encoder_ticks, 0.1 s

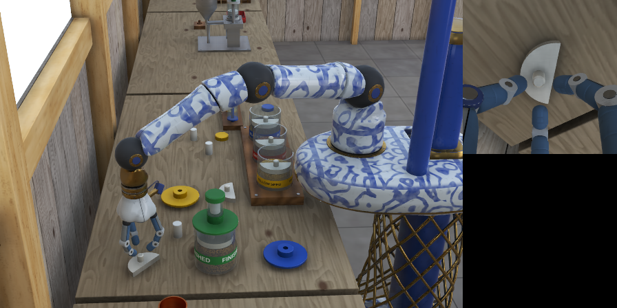R joints -27 71 -5 47 6 62 -95, 636 264 840, 0 0 -100, -45 89 0, 32, tips 0 -24 147, 21 12 146, -21 12 147. Torso joints 577. Base. Camera 472 1508 1749, -4 -88 -47, -100 5 0
1745,2860,1990,2579,2111,2756,972,32,0,-24,147,21,12,146,-21,12,147,577,0,0,2048

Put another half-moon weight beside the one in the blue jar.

1747,2869,1991,2572,2111,2753,971,32,0,-24,146,21,12,146,-21,12,147,577,0,0,2048
